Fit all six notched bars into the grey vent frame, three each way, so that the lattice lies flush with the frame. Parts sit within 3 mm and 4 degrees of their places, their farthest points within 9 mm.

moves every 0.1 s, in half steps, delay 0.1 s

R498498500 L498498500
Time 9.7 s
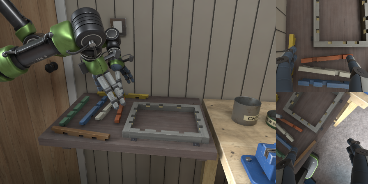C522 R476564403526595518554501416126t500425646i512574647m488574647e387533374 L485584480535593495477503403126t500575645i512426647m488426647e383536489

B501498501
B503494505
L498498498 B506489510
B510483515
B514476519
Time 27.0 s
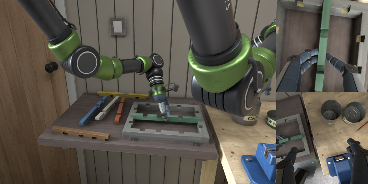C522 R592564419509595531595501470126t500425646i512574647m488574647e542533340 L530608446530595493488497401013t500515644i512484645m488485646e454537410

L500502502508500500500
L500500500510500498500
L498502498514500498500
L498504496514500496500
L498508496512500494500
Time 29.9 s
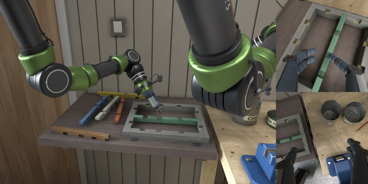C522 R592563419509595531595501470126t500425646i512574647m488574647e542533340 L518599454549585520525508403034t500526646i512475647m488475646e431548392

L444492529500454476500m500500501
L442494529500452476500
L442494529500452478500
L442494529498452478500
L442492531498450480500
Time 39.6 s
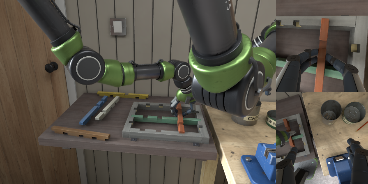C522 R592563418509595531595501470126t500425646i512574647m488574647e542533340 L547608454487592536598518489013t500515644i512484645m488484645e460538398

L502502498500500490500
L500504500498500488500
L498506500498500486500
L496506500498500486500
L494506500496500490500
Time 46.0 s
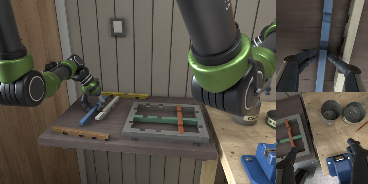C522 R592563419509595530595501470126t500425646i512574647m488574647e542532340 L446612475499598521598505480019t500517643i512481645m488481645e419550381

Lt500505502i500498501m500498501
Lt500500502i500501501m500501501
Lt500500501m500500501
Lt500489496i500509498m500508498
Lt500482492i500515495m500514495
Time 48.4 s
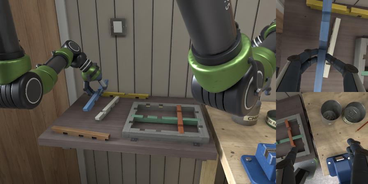C522 R592563419509595530595501470126t500425646i512574647m488574647e542532340 L453591477513594532599491488013t500515643i512484646m488484646e419550374

L562472503523478458500
L566478501521478458500
L568482499519476456500
L572486495517474456500
L576488491515474456500
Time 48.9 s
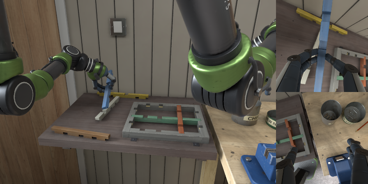C522 R592563419509595530595501470126t500425646i512574647m488574647e542532340 L466586478531582548594465499013t500515643i512484646m488484646e417549365

L582490485511472456500
L586492481509470458500
L592494475505468458500
L594496471501466460500
L599498463495464462500
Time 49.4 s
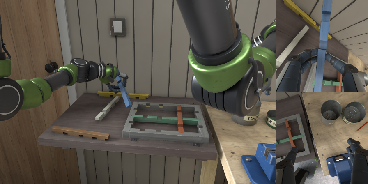C522 R592563419509595530595501470126t500425646i512574647m488574647e542532340 L484584476542568560579440513013t500515643i512484646m488484646e411548361

L601498457488462466500
L599500449482462472500
L595500443476460476500
L589498441472460482500
L583498439468462486500
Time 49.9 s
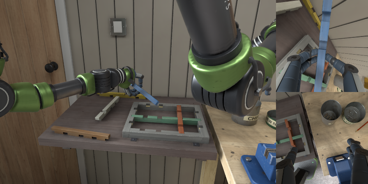C522 R592563419509595530595501470126t500425646i512574647m488574647e542532340 L503583467540565565558427537013t500515643i512484646m488484646e408548368

L573500441466464492500
L565502441462464495500
L557502443460466499500
L551502445458468503500
L545504447458470507500
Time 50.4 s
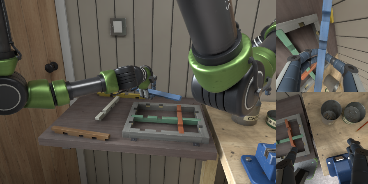C522 R592563419509595530595501470126t500425646i512574647m488574647e542532340 L517584457529577557542437565013t500515643i512484646m488484646e417550376

L539504449458470509500
L535504450458472511500
L531506452456474515500
L527508454456476517500t500481492i500518492m500518492
L525510458456478519500
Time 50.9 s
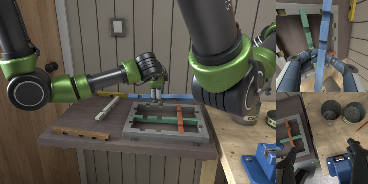C522 R592563419509595531595501470126t500425646i512574647m488574647e542533340 L524585447513592536530461587013t500515643i512484646m488484646e432549382

L521514460456480521500
L519518462458480523500
L514522464458482525500
L512526466460484527500
L508534470460486527500
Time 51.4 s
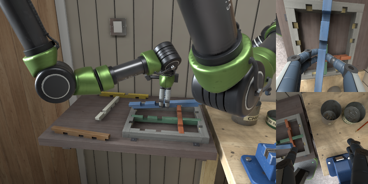C522 R592563418509595531595501470126t500425646i512574647m488574647e542533340 L528590439496599509521492597013t500515644i512484646m488484646e447545387

L506540472464486528500
L504548476470488524500
L502552480476490520500
L500548488484494514500
L498538492490496508500
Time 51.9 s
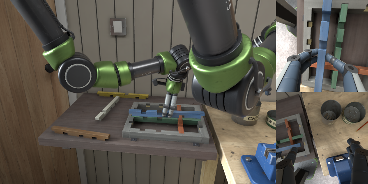C522 R592564419509595531595501470126t500425646i512574647m488574647e542533340 L529599433479597487512516598013t500515644i512484646m488484646e458540392

L496524496
hold
hold
hold
hold
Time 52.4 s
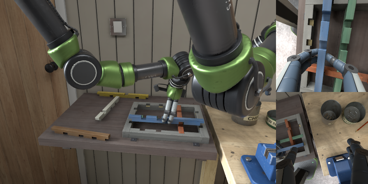C522 R592563418509595531595501470126t500425646i512574647m488574647e542533340 L529603433477596483511519597013t500515644i512484646m488484646e459539393

L498502500
L498506498502502498500
L498510498
L498512498
L498512498502500500500
L498514498
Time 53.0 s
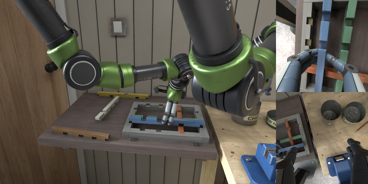C522 R592563418509595531595501470126t500425646i512574647m488574647e542533340 L529605432477596484512519598013t500515644i512484646m488484646e459540393

L498514498
L498514500502500502500
L498512500
L498512500502500504500
L498510502500500504500
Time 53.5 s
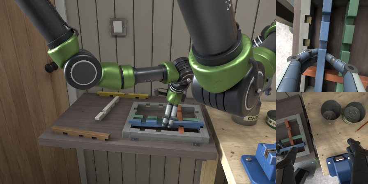C522 R592563418509595531595501470126t500425646i512574647m488574647e542533340 L529608432476596485511518598013t500515644i512485646m488485645e460539393

L500506504500500504500
L500504506502500504500
L498504506504500502500
L498504504508500500500
L498502502510500498500
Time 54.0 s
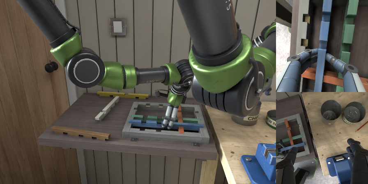C522 R592563418509595531595501470126t500425646i512574647m488574647e542533340 L529609433474596487511517598013t500515644i512484646m488484645e461538393

L498504502514500498500
L498506500514500496500
L498506498512500496500
L496506496508500496500
L496504494506500496500
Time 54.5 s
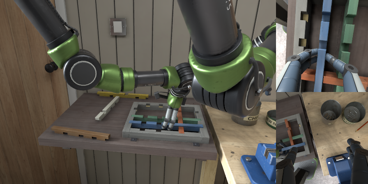C522 R592563418509595531595501470126t500425646i512574647m488574647e542533340 L529610433476597494511509599013t500515644i512484646m488484645e459539391

L496502492506500496500
hold
L496502494
L498504496498500498500
L498508500496500498500
